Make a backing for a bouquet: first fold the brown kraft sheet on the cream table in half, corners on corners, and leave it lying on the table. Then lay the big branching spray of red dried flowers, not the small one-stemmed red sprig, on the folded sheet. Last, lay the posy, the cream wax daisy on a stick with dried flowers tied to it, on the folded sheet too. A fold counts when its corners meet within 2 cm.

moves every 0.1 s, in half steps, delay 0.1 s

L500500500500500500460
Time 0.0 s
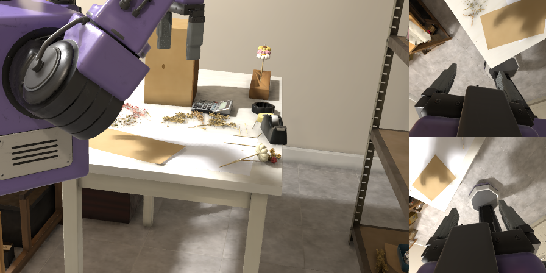C521 R491557519500600500560500420094e502490436 L416578586500600500560500420094e422481514

R508500488500504500500 L512508497500496500460
R521500470500510500500 L531522495500490500460
R541500441500520500500 L559542490500482500500
R560500415500528500500 L585560485500474500500e529518511
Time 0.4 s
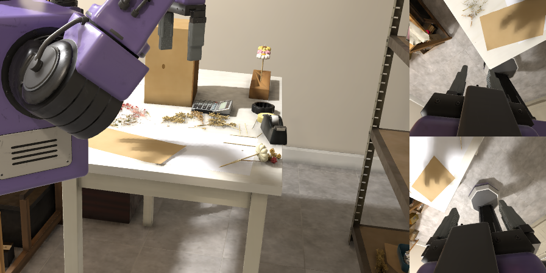C521 R492557517500600500559500419094e503490435 L417580586500600500562500421047e423482514

R573500396500534500500 L606572482500468500500e527518521
R581500385500538500500 L616580479500464500500e519516531
R581498381500540500500 L620584478500462500500e517518541
R583498380498542501500 L622586479501462497500e523524545
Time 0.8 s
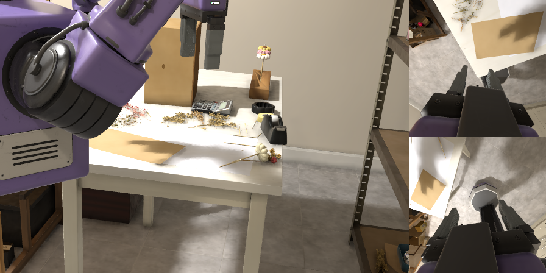C521 R503557501500600501543501410094e508489420 L434591583499600500575501433047e428485516

R582500378498542501500 L622584479501462497500e531532543
R584500377498542501500e516524382 L621580479501464497500e537538542
R586500376497542499500e526546380 L603570481501468497500e536538536
R584500377497542499500e538570381 L584558486501474497500e529534529
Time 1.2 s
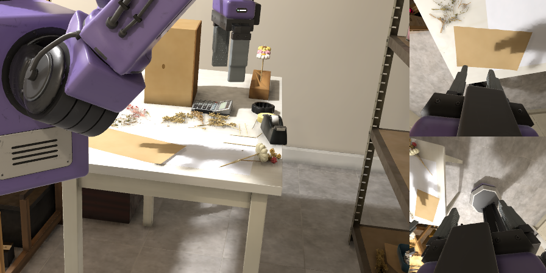C521 R516557482500600501522501402094e510490401 L452604580499600500586501450047e433489523

R583500380497540499500e540588387 L557538489501482497500e518524520
R580502383497540499500e531590395
R570500399498534501500e521582413 L514508498
R555500419497528499500e514568434
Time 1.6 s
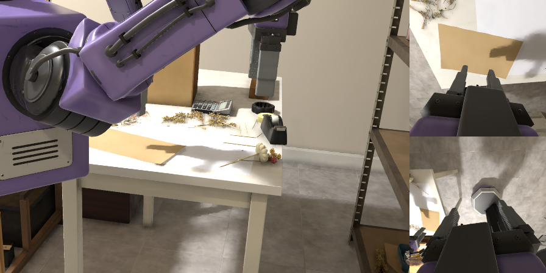C521 R528556466500600501503501400094e516502383 L461610578500600500591500458047e436494526

R537500446497518499500e509548458
R520500471497510499500
hold
R503500497
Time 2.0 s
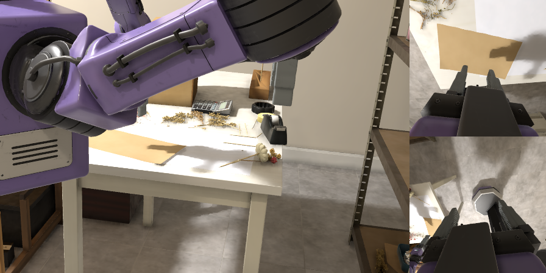C521 R535557455500600501490501400094e518511374 L461611578500600500591500459047e437494527

hold
hold
L498518501
L497538503
L498566505
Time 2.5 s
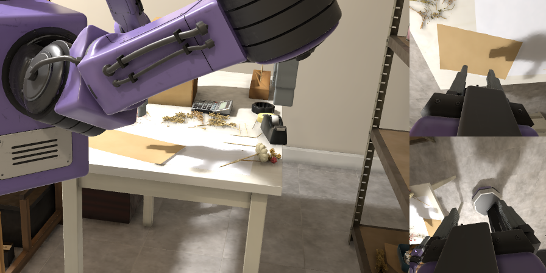C521 R535557455500600500490500400094e518512374 L461611578500600500591500458047e437494527

L497584508
L497588508
L497582508500498500500
L497566503
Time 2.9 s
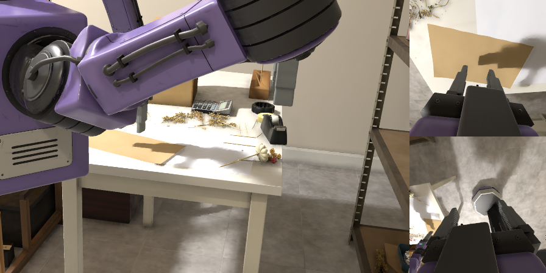C521 R535557455500600500490500400094e518512374 L461624579500600500591500458047e440500533

L499550503
L498538501
L500530500
L500520500
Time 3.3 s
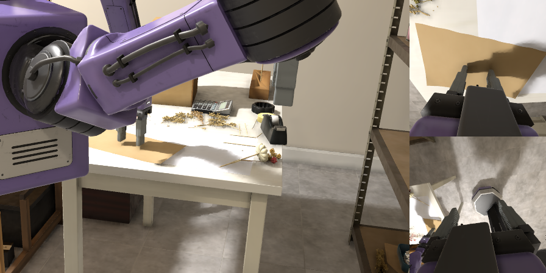C521 R535557455500600500490500400094e518512374 L461632580500600500591500459047e442506538

hold
hold
L500506500500500500497
hold
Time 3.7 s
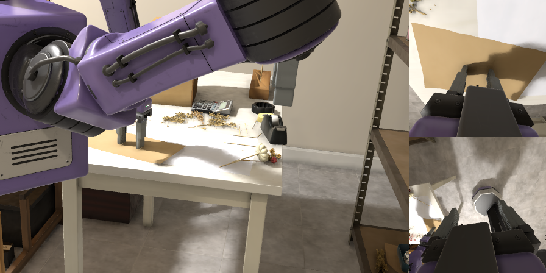C521 R535557455500600500490500400094e518512374 L461633580500600500591500459045e442507539

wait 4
L500508500
hold
hold
L500508500500500500492
hold
L500508500500500500492
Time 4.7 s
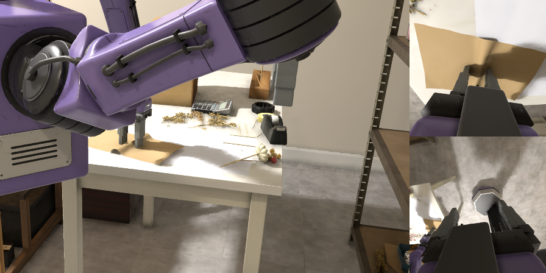C521 R535557455500600500490500400094e518512374 L461633580500600500591500459037e442508539

hold
L498508501500500500492
hold
L498508501498500501492
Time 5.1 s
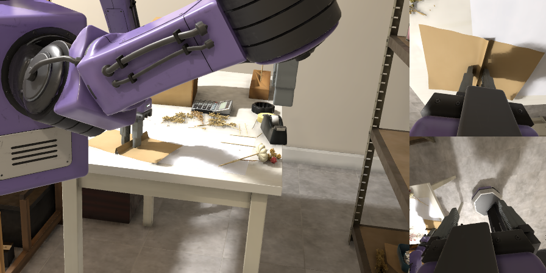C521 R535557455500600500490500400094e518512374 L461633580501600500591500459024e442507539

hold
L499508498498500501493
hold
L499508498500500500496
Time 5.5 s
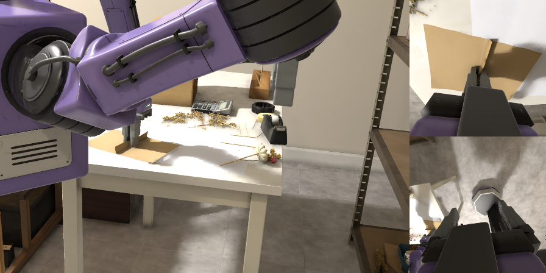C521 R535557455500600500490500400094e518512374 L461633580500600500591500459010e442508540

hold
L497508499501500502497
hold
hold
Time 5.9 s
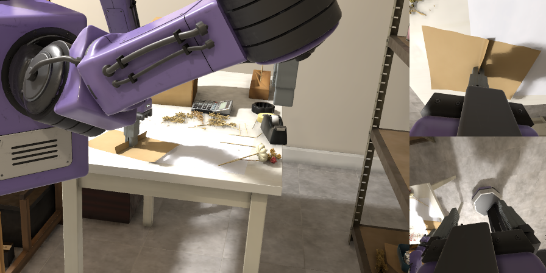C521 R535557455500600500490500400094e518512374 L461633580500600500591500459002e442507539

hold
L504492498491500486500
L509474496487500471500
L518446492476500449500
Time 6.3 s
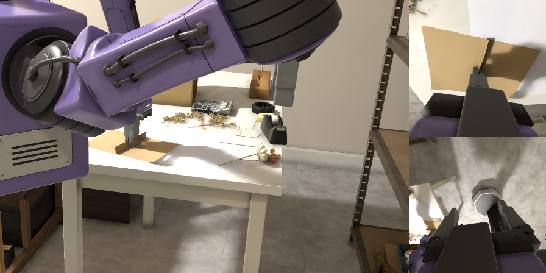C521 R535557455500600500490500400094e518512374 L461633580502600499591497459002e442507540

L527420487470500430500
L537408481462500418500e280474620
L547404478461500412500
L556412474458502409500
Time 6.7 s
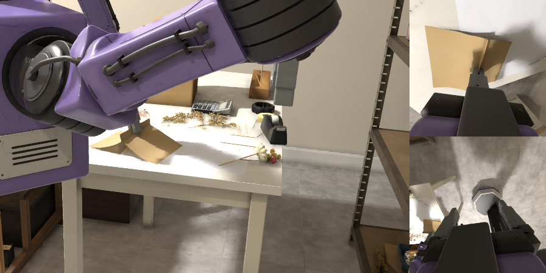C521 R535557455500600500490500400094e518512374 L465622578536592484584461463002e418500555

L562418471460502408500
L565426470459502407500
L564432472460500408500
L544450482464498417500
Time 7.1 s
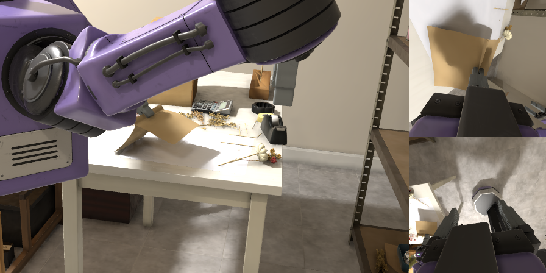C521 R535557455500600500490500400094e518512374 L475610573573560466554420475002e387510570

L518476496470498430500e430636530
L484512512
L461542520493498485500
L451564523510500522500
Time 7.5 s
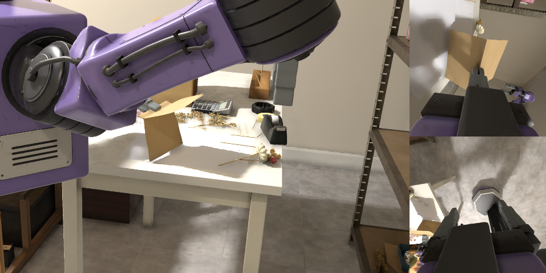C521 R535557455500600500490500400094e518512374 L478607572588526460524403489002e373531576

L450572521523500555500
L456574518533500577500
L456572520540500587500
L459570521542500591500
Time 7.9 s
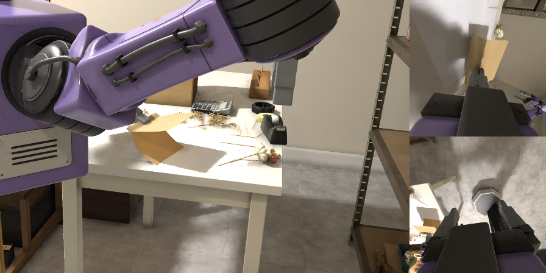C521 R535557455500600500490500400094e518512374 L470618575578551464547414479002e376527576

L464568521542500591500
L468560517543500593500
L475552514543500593500
L480540509542500591500
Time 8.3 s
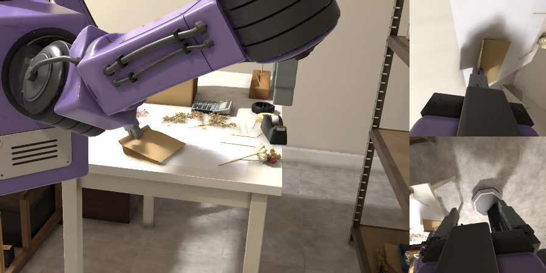C521 R535557455500600500490500400094e518512374 L465628578544587479580451464002e402509568

L485530507540500583500e741510311
L490520502535500570500e690536329
L495514503527500554500e630544367
L498508501518500534500
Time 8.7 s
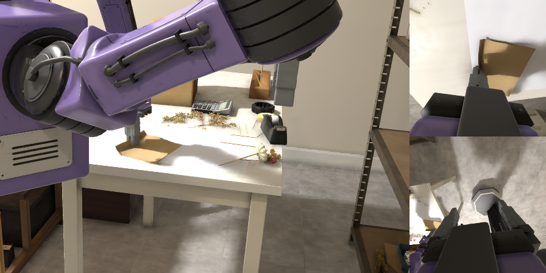C521 R535557455500600500490500400094e518512374 L462633579503600498591496459002e438506543

hold
hold
hold
hold
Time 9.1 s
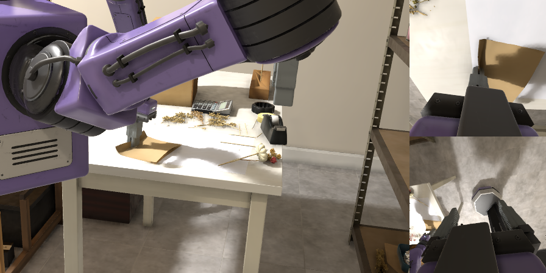C521 R535557455500600500490500400094e518512374 L462633579492600504591508459002e447510533

hold
L500502500500500500512
hold
hold
L500504500
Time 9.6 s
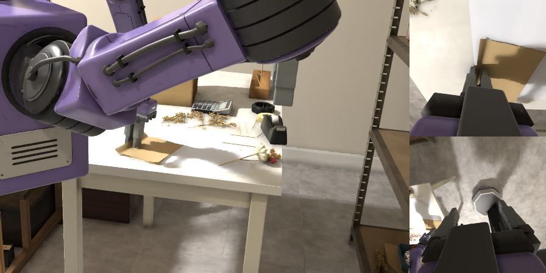C521 R535557455500600500490500400094e518512374 L462633579492600504591509459014e447510533

L500500500
L502482499e490486498
L504456498e480468494
L509428505498502501500
L510412513499508503500
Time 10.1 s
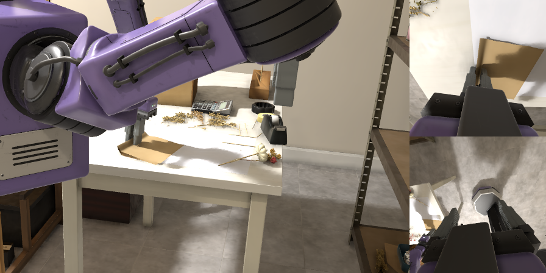C521 R535557455500600500490500400094e518512374 L462630579492600504591509459014e446508532

L512426525494532507500
L511448534490558511500
L511472548484580514500
L511486557483590517500
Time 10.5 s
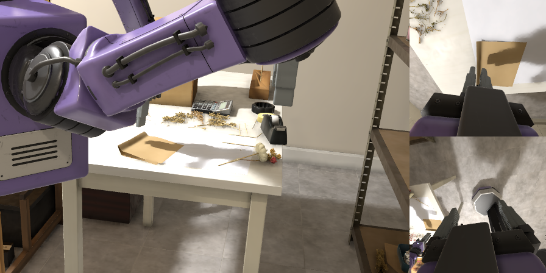C521 R535557455500600500490500400094e518512374 L464619583489599502582510443014e442502531

L512492565483594517500
L513494567485594516500
L513494567485594516500
L513494567485594516500
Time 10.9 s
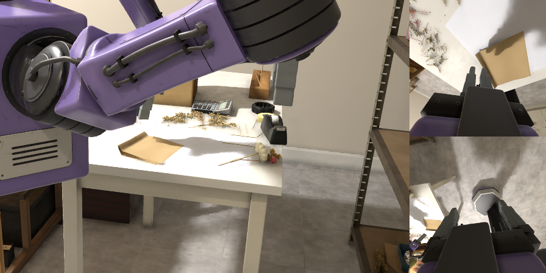C521 R535557455500600500490500400094e518512374 L466617592481598501543509410014e441506540

L514494568491594519500
L514492573497592521500
L515492575503592521500
L517492574506594522500
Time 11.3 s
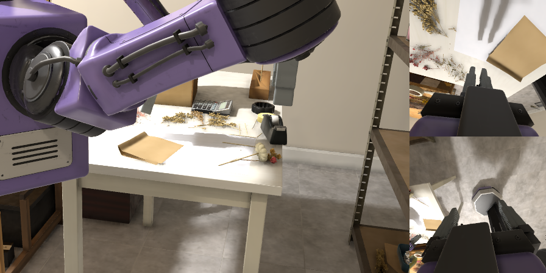C521 R535557455500600500490500400094e518512374 L468616603473596507493505400014e440512547

L517492574507594521500
L517492574507594521500
L518492573507590521500e508518503
L519492569507586519500
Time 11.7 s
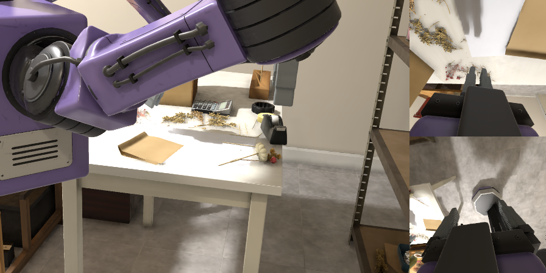C521 R535557455500600500490500400094e518512374 L471615613470593522451505413014e441517549

L517494556508572516500
L513494542506556513500
L507498525503534507500
hold
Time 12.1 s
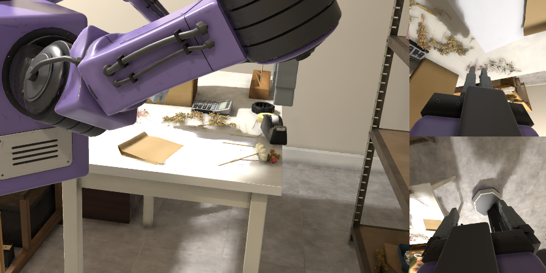C521 R535557455500600500490500400094e518512374 L473614623474589538418500443014e442519550

hold
L502500499502502499500
hold
hold
